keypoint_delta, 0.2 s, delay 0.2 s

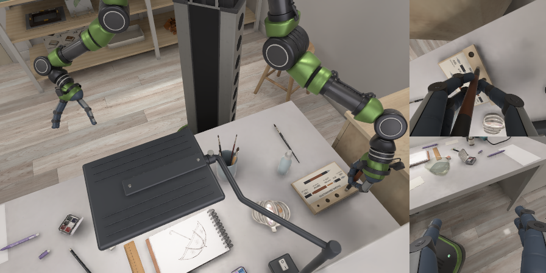R -526 828 701, 7 67 -74, -100 3 -7, 126, tips 0 -75 146, 12 74 147, -12 74 147. L 456 818 428, -5 99 10, -7 9 -99, 0, tips 0 7 145, 12 -14 147, -12 0 143. Base. Camera 922, -2 80 60, 100 3 0

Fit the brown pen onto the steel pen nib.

R500500500499500500499500500 L505505503501500491485499499t500490495i500511496m500502499 B500500500
